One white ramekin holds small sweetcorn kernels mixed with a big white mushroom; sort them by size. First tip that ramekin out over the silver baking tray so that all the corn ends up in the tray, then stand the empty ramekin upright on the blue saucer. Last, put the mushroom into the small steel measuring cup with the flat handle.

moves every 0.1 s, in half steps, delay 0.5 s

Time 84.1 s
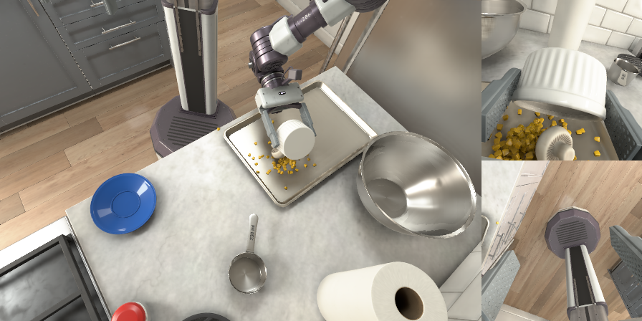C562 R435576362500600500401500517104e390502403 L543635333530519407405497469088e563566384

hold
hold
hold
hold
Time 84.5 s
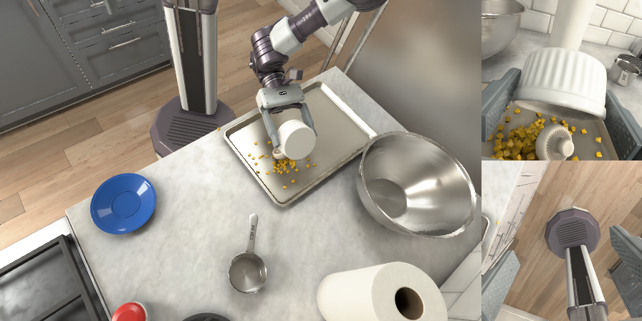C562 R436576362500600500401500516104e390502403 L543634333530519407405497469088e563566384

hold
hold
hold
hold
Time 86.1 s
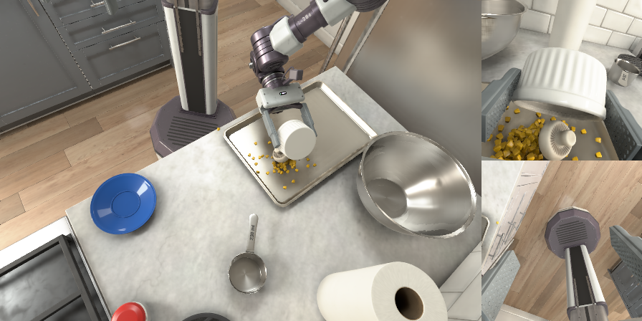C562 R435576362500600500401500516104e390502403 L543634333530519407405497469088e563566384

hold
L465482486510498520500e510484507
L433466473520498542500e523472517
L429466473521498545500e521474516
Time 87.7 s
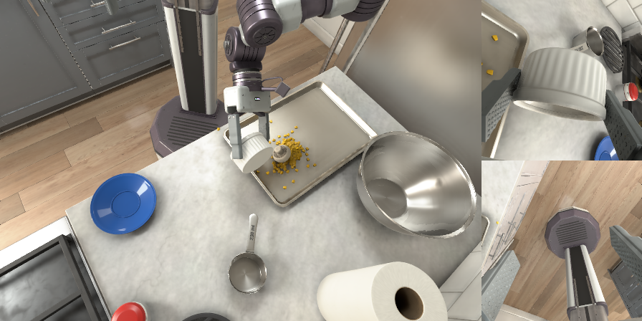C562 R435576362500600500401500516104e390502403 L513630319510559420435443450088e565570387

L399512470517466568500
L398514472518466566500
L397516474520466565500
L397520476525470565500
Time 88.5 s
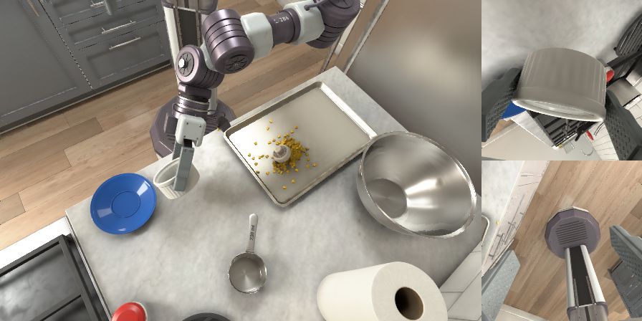C562 R435576362500600500401500517104e390502403 L472635305477570433530439427088e548580377

L454512494516492527500
L488500501
hold
L503498504
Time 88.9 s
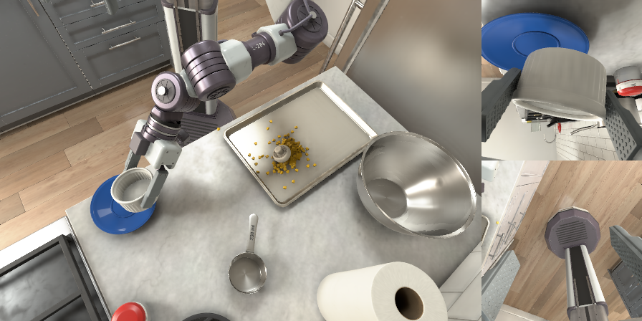C562 R435576362500600500401500516104e391502403 L450641299457570443565480426088e535590375

hold
hold
hold
L499496502500500500500
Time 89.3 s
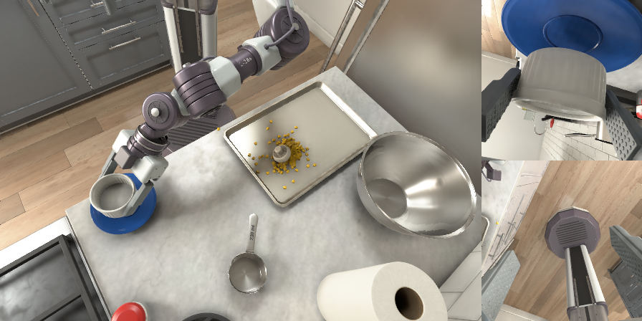C562 R435576362500600500401500516104e391502403 L441643298447567448570500428088e528595374

hold
hold
hold
hold
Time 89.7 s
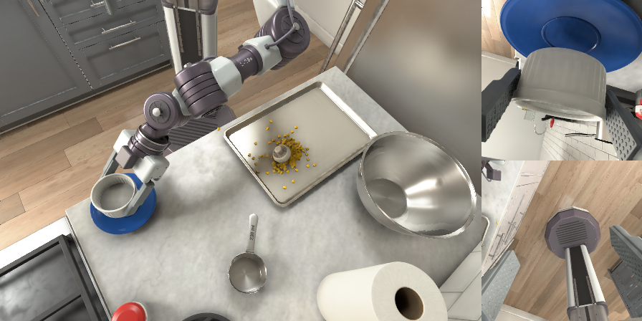C562 R435576362500600500401500517104e391502403 L441644298447567448570499428088e528595375

hold
hold
hold
hold
L500526504e493506501
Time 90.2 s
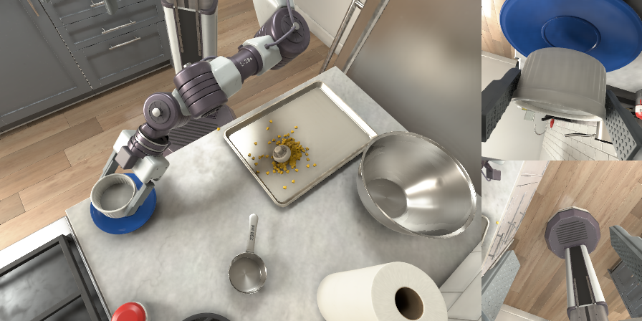C562 R435576362500600500401500516104e391502403 L441643298447567448570500428088e528595374

L500552504
L500552504
L501530503
L501512503
hold
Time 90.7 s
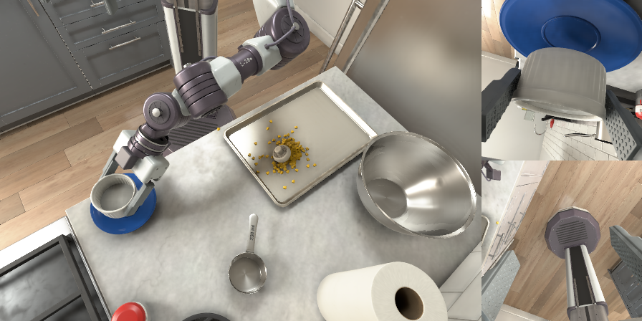C562 R435576362500600500401500517104e391502403 L441644298447567448570500428088e528595374

hold
hold
hold
L500504504501502498511
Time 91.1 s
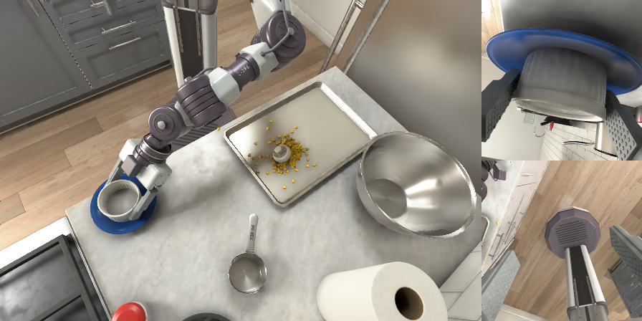C562 R435576362500600500401500516104e390502403 L441652298447567448570500428088e527599376

hold
L499502502
hold
L500496504500500500506
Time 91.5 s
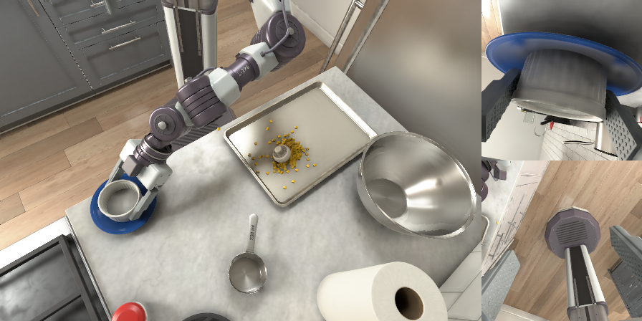C562 R435576362500600500401500517104e391502403 L441653298447567448570499428088e527599376

L507476510
L517446519
L524422524
L524416529
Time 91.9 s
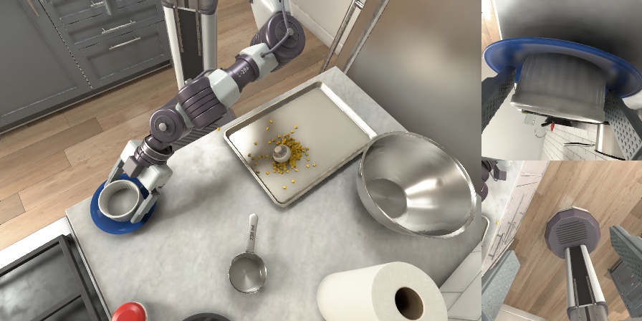C562 R435576362500600500401500517104e391502403 L441654298447567448569499428099e527599376

L523416526
L523416526e528456491
L517436521
L507466512
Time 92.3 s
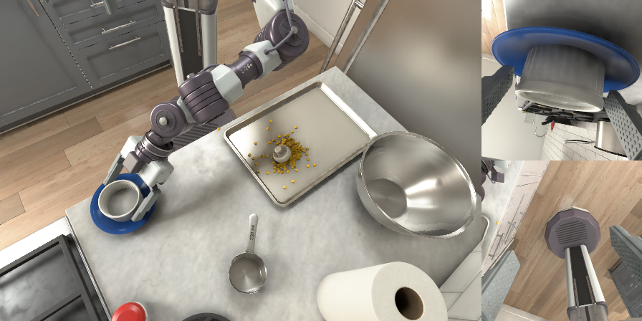C562 R435576362500600500401500516104e390502403 L443649299447567448569499428104e530597376

hold
hold
hold
hold
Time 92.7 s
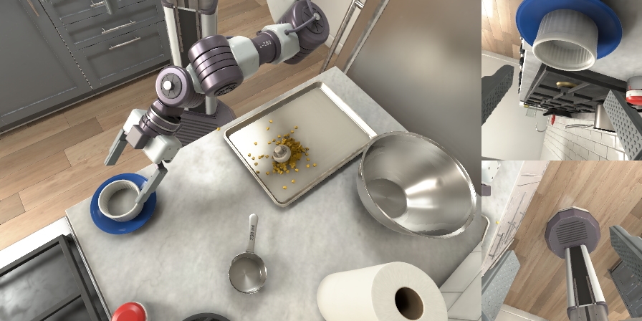C562 R435576362500600500401500516104e391502403 L448632304447567448569499428104e538590376

hold
L496498503
L496498503
hold
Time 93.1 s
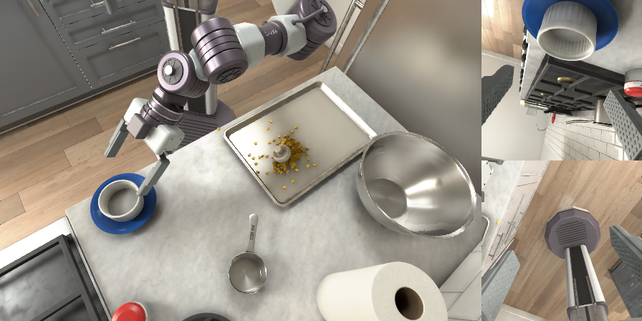C562 R435576362500600500401500517104e391502403 L449628305447567448569499428104e539587375

hold
L532480531501516478460
L566462557503532457460
L588454572501542445460e530398488
L591464578502550444460e528388493
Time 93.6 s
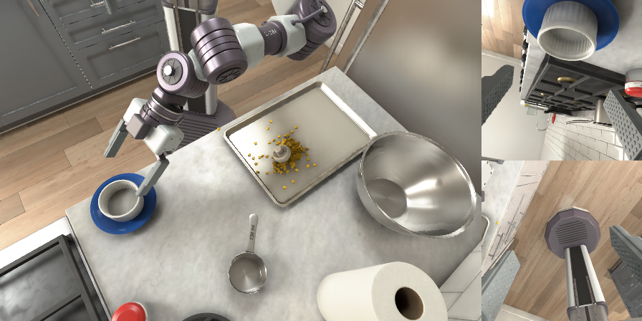C562 R435576362500600500401500516104e391502403 L449628305447567448569499428104e539588375

L593474579504556444460e527380499
L590484577508560446460e522380506
L585498578510564450460e511388510
L580508575510566454461e507406512
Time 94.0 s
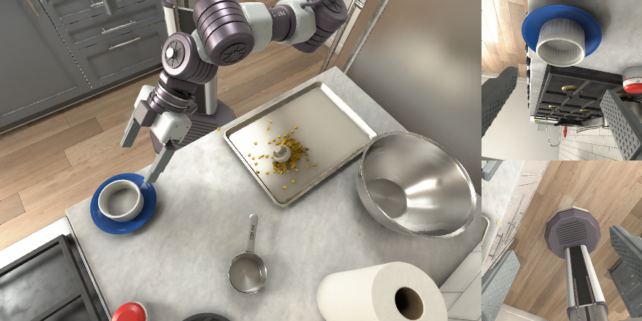C562 R435576362500600500401500517104e391502403 L457624312453577456557488419091e541581374

L573524574510570460500e500420513
L566540571512572466500e493434510
L557556567512574470500e488470501
L551570561513574473500
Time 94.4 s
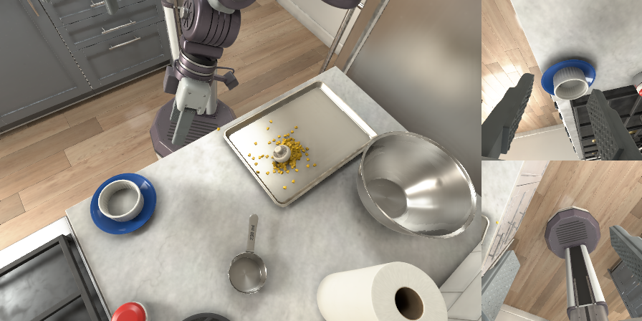C562 R435576362500600500401500516104e390502403 L476619328471592473514476404055e548557374

L540588556512574479500
L529590547509566485500
L514558531506542492500
hold
